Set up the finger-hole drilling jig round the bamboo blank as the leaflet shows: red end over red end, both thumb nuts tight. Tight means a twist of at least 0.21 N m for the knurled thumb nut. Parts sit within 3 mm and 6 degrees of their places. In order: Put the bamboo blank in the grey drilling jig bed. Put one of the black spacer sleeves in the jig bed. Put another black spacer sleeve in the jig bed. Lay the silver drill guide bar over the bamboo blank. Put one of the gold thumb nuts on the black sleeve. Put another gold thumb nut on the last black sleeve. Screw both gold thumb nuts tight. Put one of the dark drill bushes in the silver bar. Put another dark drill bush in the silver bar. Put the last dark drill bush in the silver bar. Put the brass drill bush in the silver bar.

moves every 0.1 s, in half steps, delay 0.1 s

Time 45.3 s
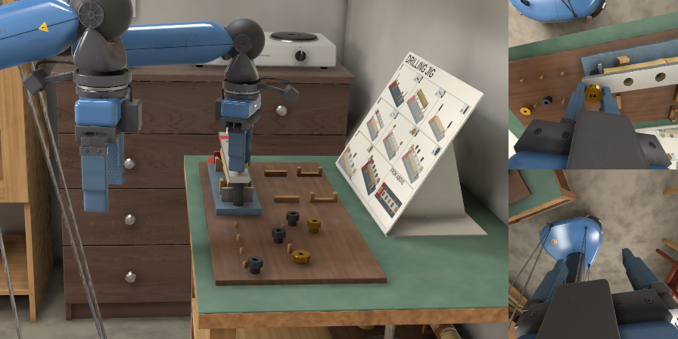C517 R456585496500600500498500400094e378541506 L497610606500600500539500592029e418549609

L500502500500604500500
L500502500500608500500
L500502500500610500500
L500502500500608500500
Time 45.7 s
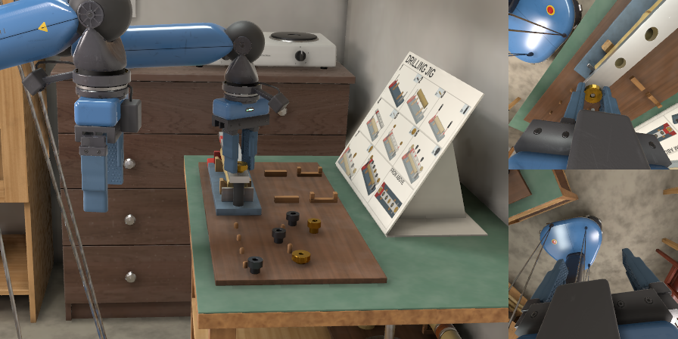C517 R456585496500600500498500400094e378541506 L497610606500600500590500544029e418549609

L500500500500608500500
L500500500500608500500
L500500500500610500500
L500500500500610500500
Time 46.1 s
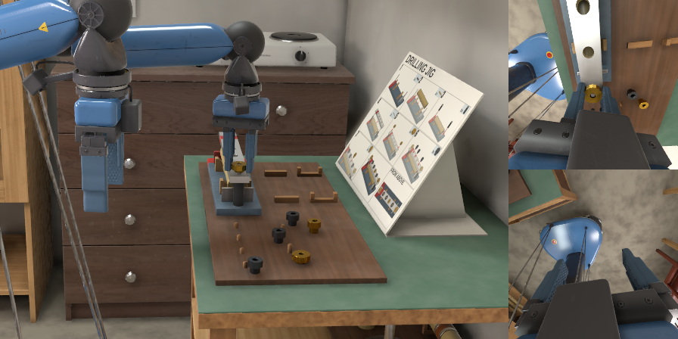C517 R456585496500600500498500400094e378541506 L497610606500600500593500463029e417549609

L500500500500608500500
L500500500500608500500
L500500500500608500500
L500500500500608500500
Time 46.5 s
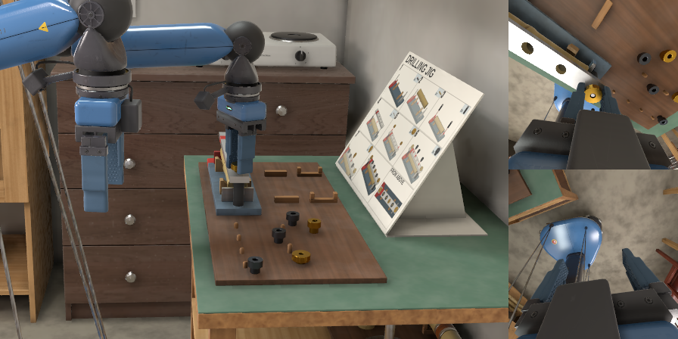C517 R456585496500600500498500400094e378541506 L497610606500600500524500403029e417549609

L500500500500608500500
L500500500500610500500
L500500500500610500500
L500500500500608500500
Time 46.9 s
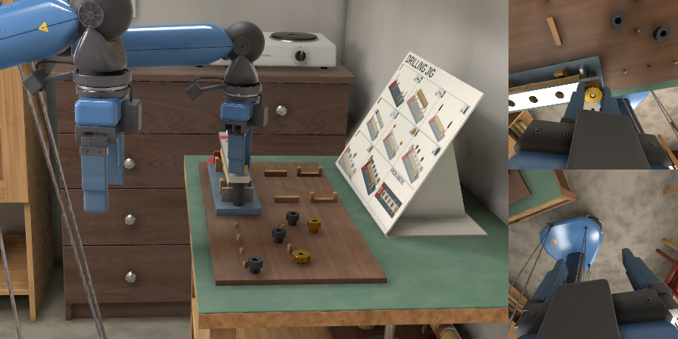C517 R456585496500600500498500400094e378541506 L497610606500600500453500412029e417549609

L500500500500608500500
L500500500500608500500
L500500500500608500500
L500500500500608500500
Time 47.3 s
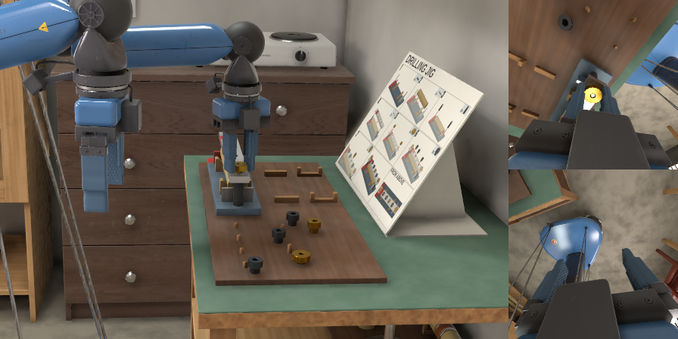C517 R456585496500600500498500400094e378541506 L497610606500600500403500476029e418549609

L500500500500608500500
L500500500500610500500
L500500500500610500500
L500500500500608500500
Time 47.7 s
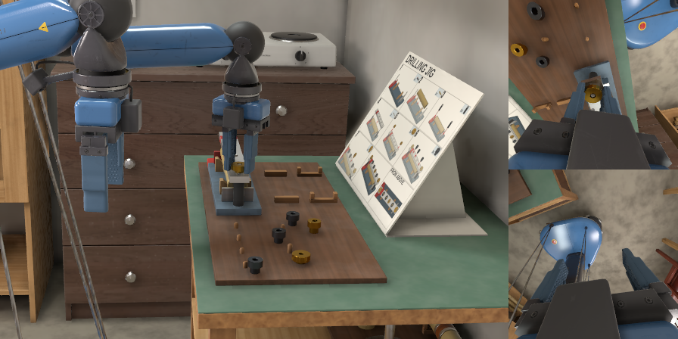C517 R456585496500600500498500400094e378541506 L497610606500600500423500564029e418549609

L500500500500608500500
L500500500500602500500
L500500500500562500500
L500500500500520500500
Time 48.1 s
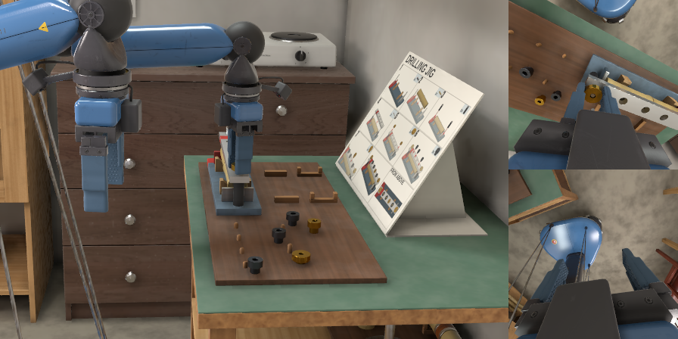C517 R456585496500600500498500400094e378541506 L497610606500600500481500598029e418549609

hold
hold
L500500500500500500517
hold
hold
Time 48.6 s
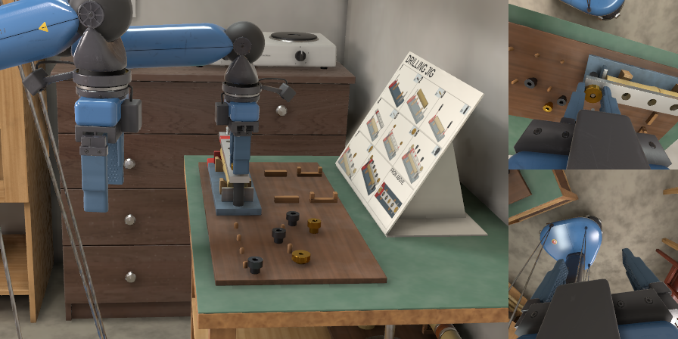C517 R456585496500600500498500400094e378541506 L497610606500600500482500598030e418549609

hold
hold
hold
L500488500
L501468498
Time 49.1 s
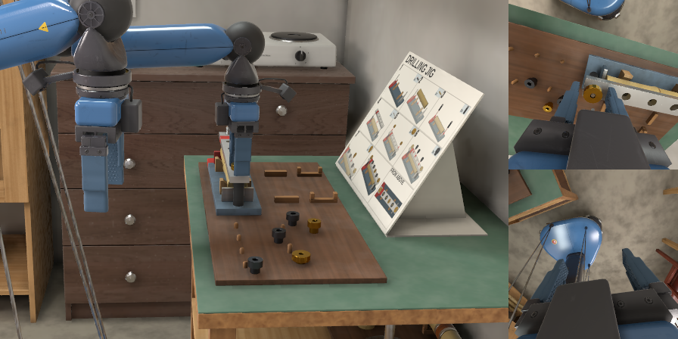C517 R456585496500600500498500400094e378541506 L497610606500600500482500598046e418549609

L505458489500486500500
L514462473500462500500
L522480455500438500500
L530500440500418500500
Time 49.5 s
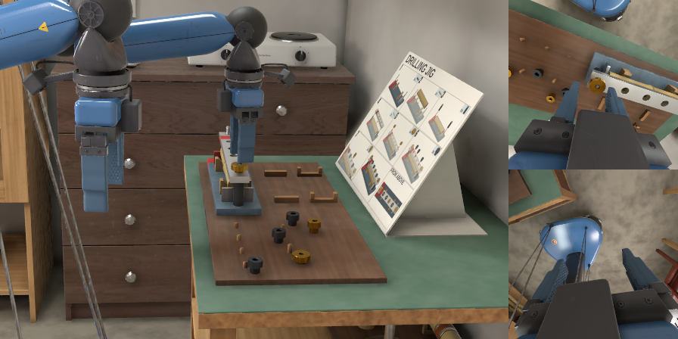C517 R456585496500600500498500400094e378541506 L500602602500600500463500593046e421549608

L535512434500408500500
L536518432500404500500
L534520431499402502500
L534520431498402499500
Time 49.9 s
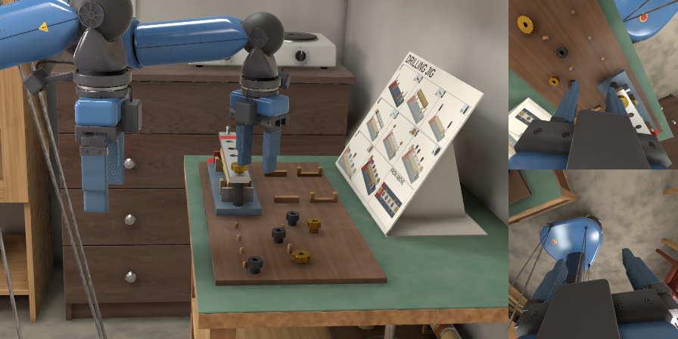C517 R456585496500600500498500400094e378541506 L508606585499600501407499538046e431548605

L534518431498404499500
L533518433500404500500
L536520432500404500500
L536520432498402499500
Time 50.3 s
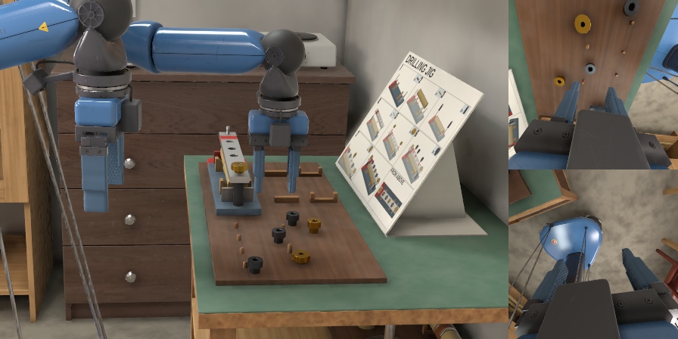C517 R456585496500600500498500400094e378541506 L515610572500600501403500474046e442545599

L533522433498404499500
L533526433500406500500
L529528442500420500500
L519530462498444499500
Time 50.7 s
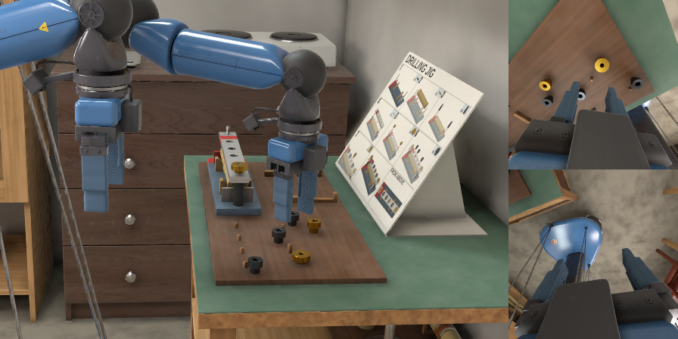C517 R456585495500600500498500400094e378541506 L523617555499600501450500414046e454539590

L509524480498468499500
L503510492
hold
L499500502
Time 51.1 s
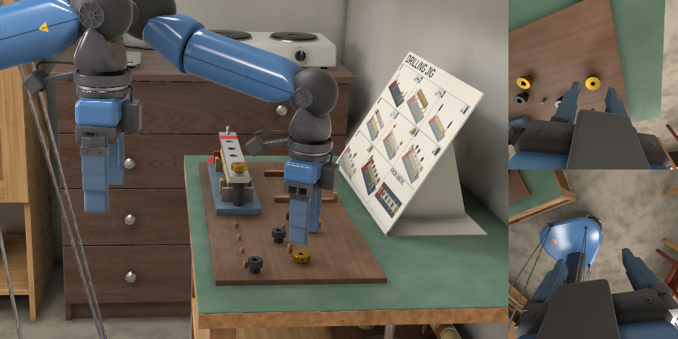C517 R456585495500600500498500400094e378541506 L525620553500600500463500407046e457537588

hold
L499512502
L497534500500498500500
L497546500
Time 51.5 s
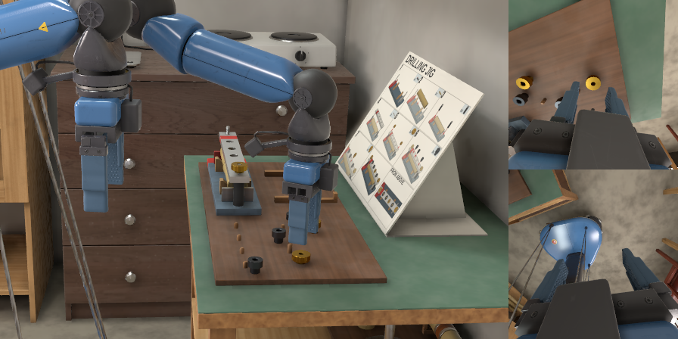C517 R456585496500600500498500400094e378541506 L524622553500600500463500407046e458536587

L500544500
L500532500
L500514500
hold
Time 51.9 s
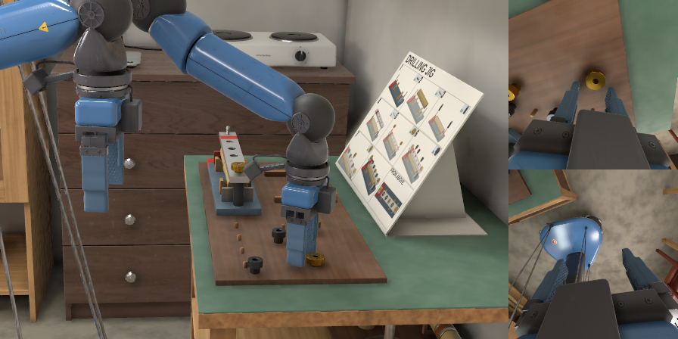C517 R456585495500600500498500400094e378541506 L524631553500600500463500407046e462533585

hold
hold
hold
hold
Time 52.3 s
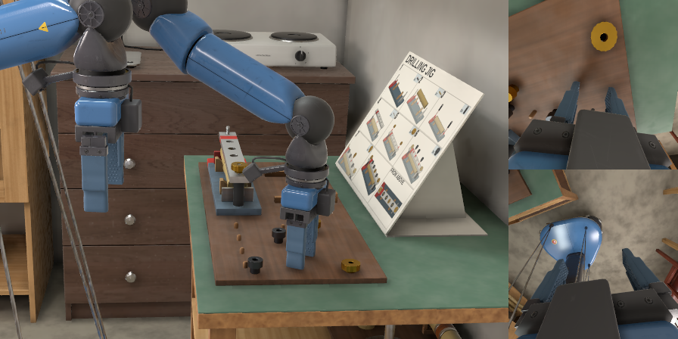C517 R456585496500600500498500400094e378541506 L524631553500600500463500407046e462533585

L506482499500496500500
L513462495500488500500
L525444488500476500500
L536430487500464500500
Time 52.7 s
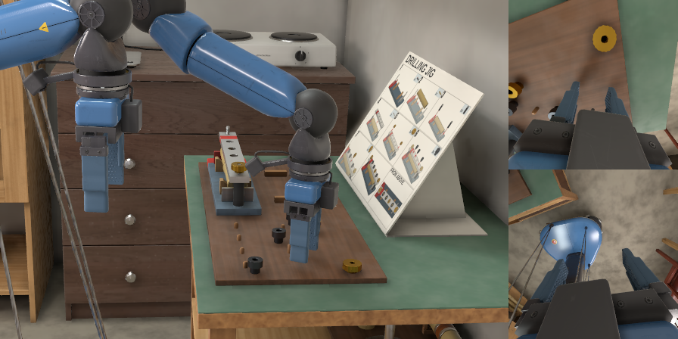C517 R456585496500600500498500400094e378541506 L526625552500600500470500405046e462534586

L545420485500458500500
L546420483500458500500
L546422483502458501500
L543426484502460501500
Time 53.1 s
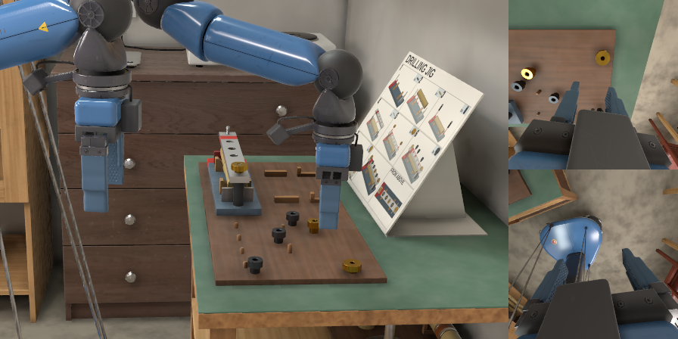C517 R456585496500600500498500400094e378541506 L536608549500600500501500400046e468529583

L536442487500466500500
L524464490500476500500
L512482496500488500500
L503494500
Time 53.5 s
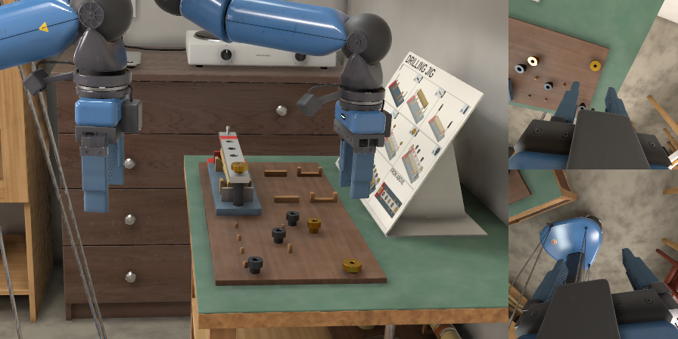C517 R456585495500600500498500400094e378541506 L543597546500600500524500403046e473525581

hold
hold
R500504500 L500504500
R500516500e500516500 L500516500e500516500
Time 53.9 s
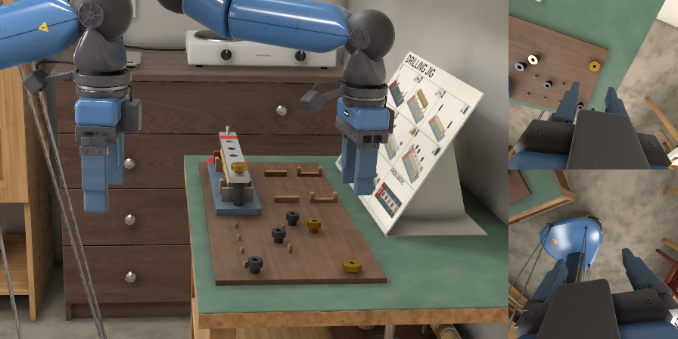C517 R456585496500600500498500400094e378541506 L543597546500600500524500403046e473524581

R500530500e500534500 L500530500e499536502
R500542500e500542500 L500544500e500544500
R500550500e497540500 L500552500e503540500
R500550500e497540500 L500548500e501538498
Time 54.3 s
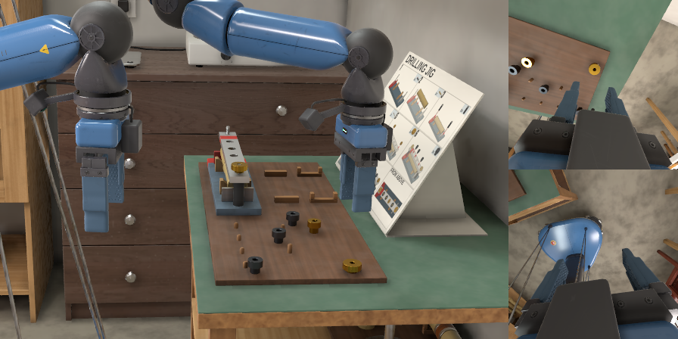C517 R456596496500600500498500400094e378549506 L543608546500600500524500403046e473533581

R500540500e500540500 L500538500e500540500
R500538500e500540500 L500538500e500540500
R500538500e500540500 L500540500e500542500
R500538500e500540500 L500538500e500542500
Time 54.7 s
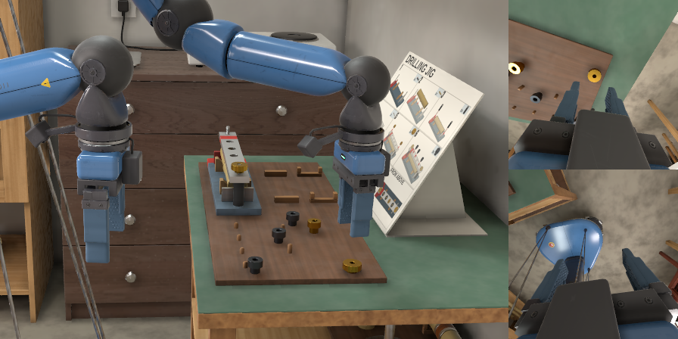C517 R456604495500600500498500400094e378558506 L543616546500600500524500403046e473542581

R500532500e500540500 L500532500e497542500
R500518500e503532500 L500518500e496534502
hold
hold
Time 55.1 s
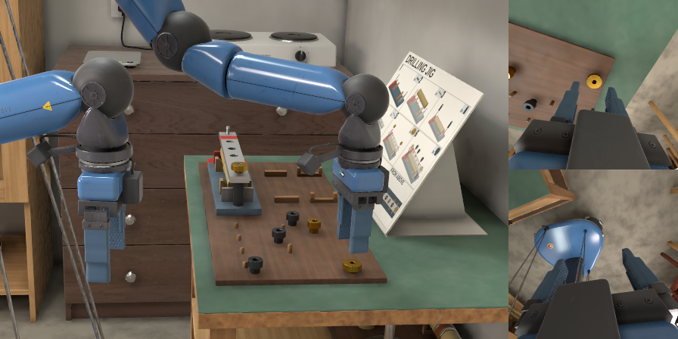C517 R456608495500600500498500400094e378565506 L543620546500600500524500403046e472548581

hold
hold
hold
L501522498
L504544498
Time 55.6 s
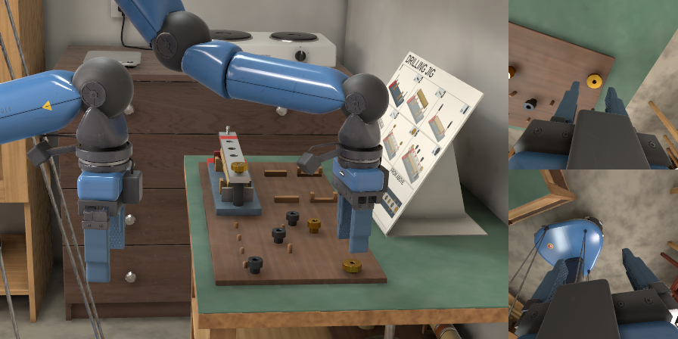C517 R456608495500600500498500400094e378564506 L543620546500600500524500403046e473547581

L503548500
L500540500
L500524500
hold
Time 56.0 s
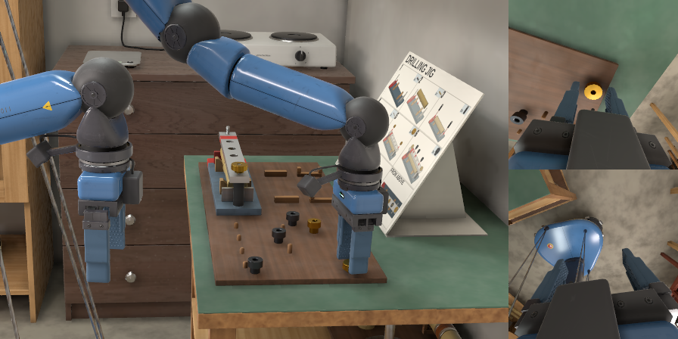C517 R456608495500600500498500400094e378564506 L544630546500600500524500403046e477543579

hold
hold
L500500500500500500460
L500500500500500500460
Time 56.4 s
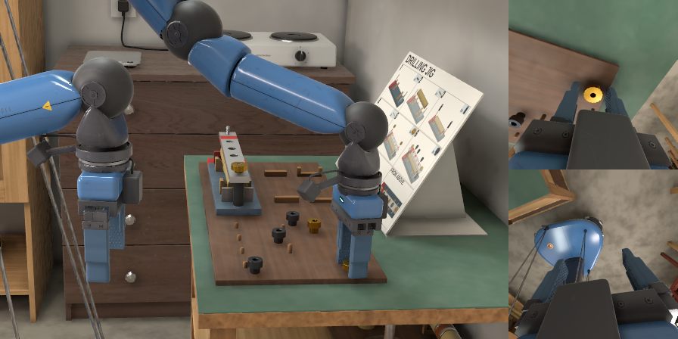C517 R456608495500600500498500400094e378564506 L544631546500600500524500403046e477543579

L500500500500500500460
hold
hold
L500498500500500500470
hold
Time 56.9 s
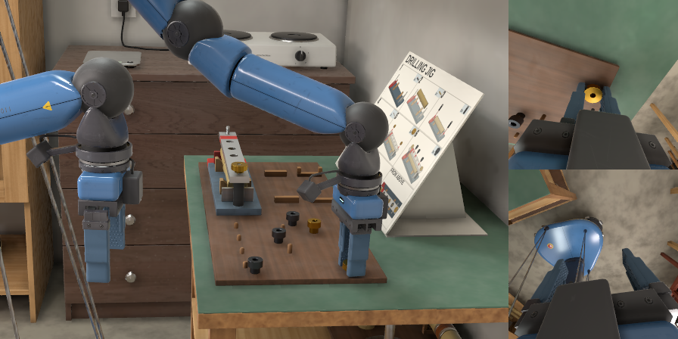C517 R456608495500600500498500400094e378564506 L544631546500600500524500403029e477543579

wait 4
R499494502 L500494500e499496502
R499482502e500482500 L500482500e499484502
R500468500e500468500 L500468500e499470502
R498460499e500462500 L497460500e497464500
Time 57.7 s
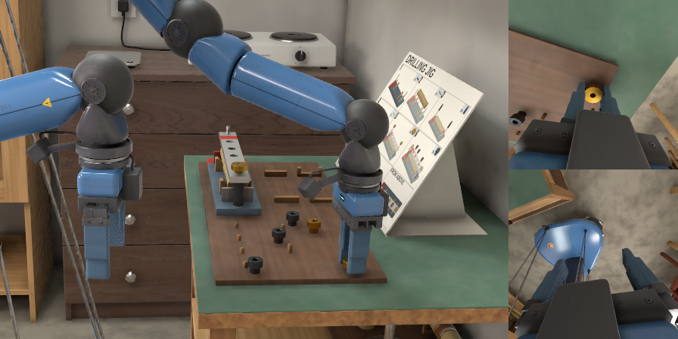C517 R456605496500600500498500400094e378561505 L544628546500600500524500403028e477540579

R498466499e499460502 L497464500e500462500
R500480500e500474500 L500478500e503472500
Le501490498
hold
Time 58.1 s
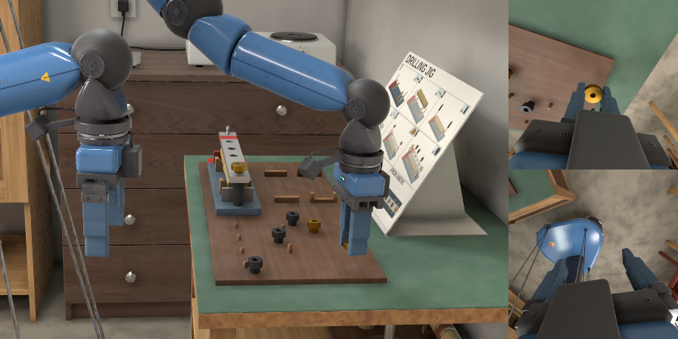C517 R456599496500600500498500400094e378555506 L544622546500600500524500403028e477534579

hold
hold
hold
L492484514500490500500
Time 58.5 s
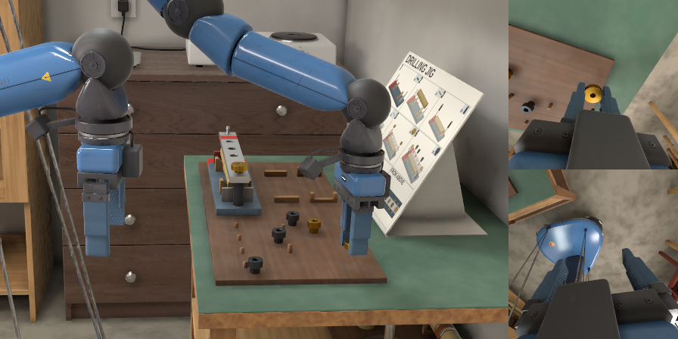C517 R456599495500600500498500400094e378556506 L544622546500600500524500403028e477534579

L485470531500476500500
L475472556500458500500
L467478577500440500500
L461484593500430500500
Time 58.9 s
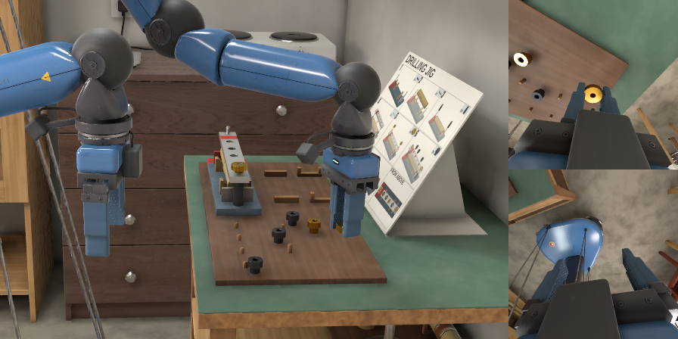C517 R456599495500600500498500400094e378556506 L538615560501600500558499419028e466547588

L460486599500426500500
L458488598502424501500
L458488598502424501500
L458488600502424501500
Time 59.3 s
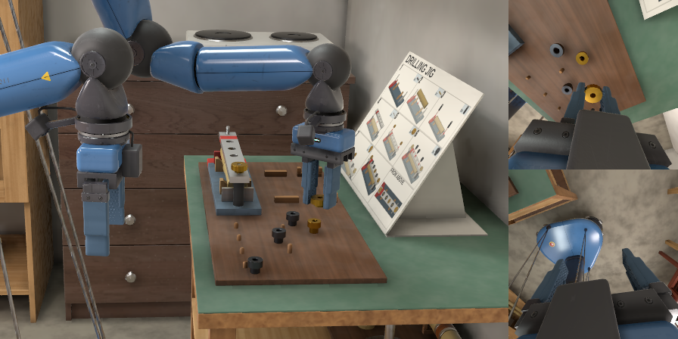C517 R456599496500600500498500400094e378556506 L530613579501600500590499457028e452556599

L458490600500424500500
L460490599500424500500
L460488599500424503500
L458488598502424501500
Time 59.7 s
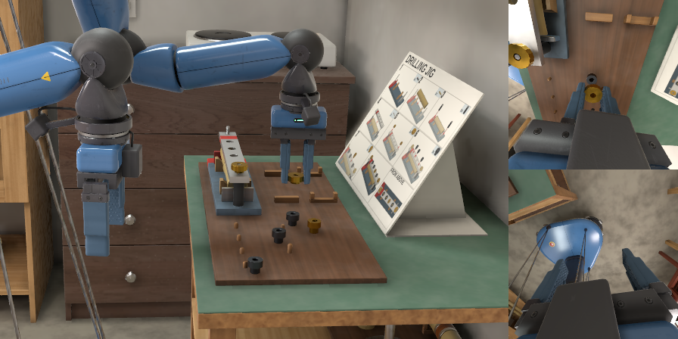C517 R456599496500600500498500400094e378556506 L521610601500600500599500514028e441560607

L459488596502424501500
L460488599500424500500
L460488599500424500500
L458490598502424501500
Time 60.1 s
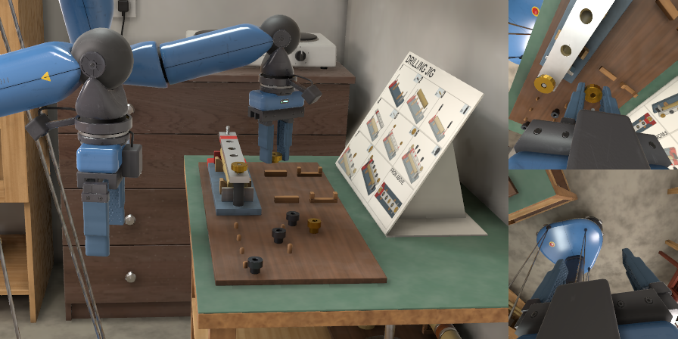C517 R456599495500600500498500400094e378556506 L511608622501600499575500566028e433562611

L460488599502424501500
L460488599502424501500
L460488599502426501500
L460488599502426501500
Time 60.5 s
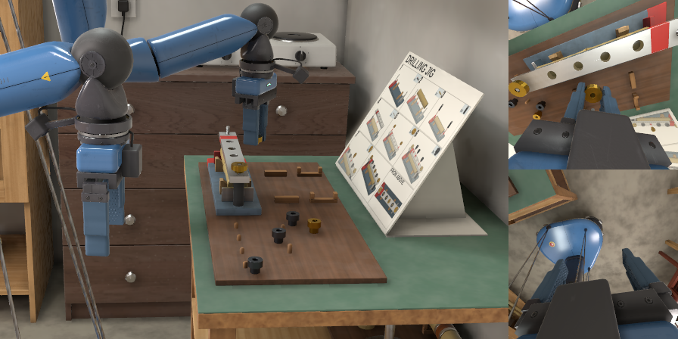C517 R456599496500600500498500400094e378556506 L502605644500600499526500596028e429563614

L460488599502424501500
L461490600502424501500
L461492597502426501500
L467500577502440501500
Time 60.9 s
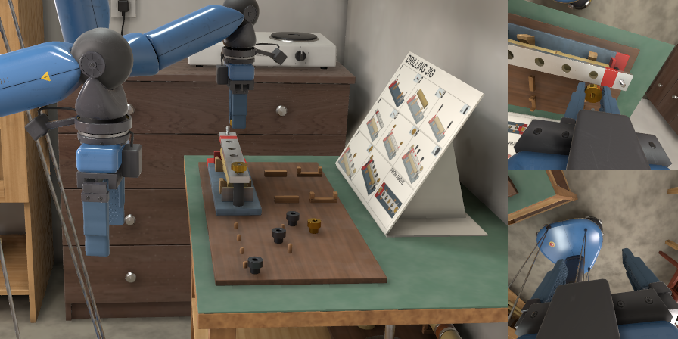C517 R456599496500600500498500400094e378556506 L493603665500600500469501595028e430562619

L479508554502458501500
L489508529502478501500
hold
L499500502
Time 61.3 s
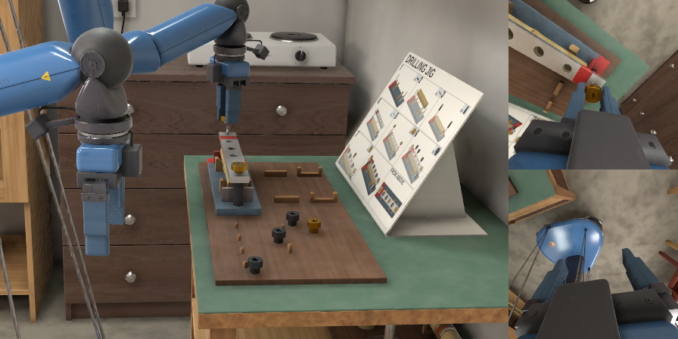C517 R456599496500600500498500400094e378556506 L490605673500600500451500587028e431562621

hold
R500498500500500500460 L500500500
R501498506500498500460 L502508501
R505500513500494500460 L503516502
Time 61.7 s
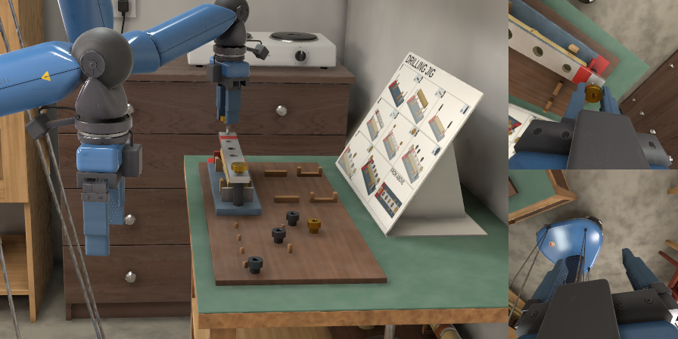C517 R456599496500600500498500400094e378556505 L490606673500600500451500587028e431562621

R510500527500486500500 L502522501
R514500539500480500460 L502526501500502500500
R519500550500476500500 L500518500500538500500
R523500561500470500500 L500506500501582498500
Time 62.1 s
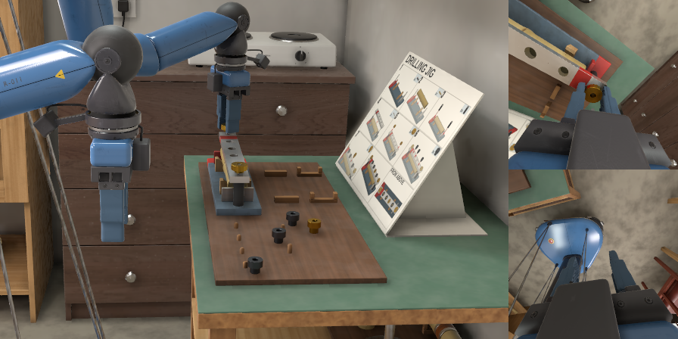C517 R459599504500600499513499401041e381557498 L490610673500600500462500592029e431562621

R526500567502468501500 L502502501500602500500
R526502567502468501500 L500502500500608500500
R528502568500466500500 L502502501500610500500
R526500567501466498500 L500502503500608500500
